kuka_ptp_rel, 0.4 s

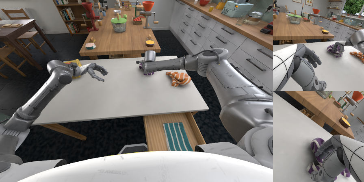R joints 74 39 -93 81 44 -53 84, 790 -137 849, 0 0 -100, 100 -5 0, 46, tips 13 20 134, 25 81 136, 7 82 135, -11 82 131. L joints 24 51 -20 124 67 -59 55, 595 173 987, -12 -70 -71, -99 17 0, 49, tips 13 -18 134, 25 -83 136, 6 -84 135, -11 -84 131. Torso joints 725. Base. Camera 130 -5 1415, 60 -5 -80, -9 -100 0

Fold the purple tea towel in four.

R: PTP_REL {A1 -1.43, A2 0.74, A3 -0.80, A4 -0.71, A5 -0.56, A6 7.13, A7 -6.81}
R: GRIP(32.7)
R: SET_thumb({thumb_x -0.3, thumb_y 3.6, thumb_z -0.3})
R: SET_index({index_x 0.0, index_y -2.8, index_z -0.4})
R: SET_middle({middle_x 0.0, middle_y -1.4, middle_z 0.1})
R: SET_ring({ring_x 0.0, ring_y -1.7, ring_z 0.1})
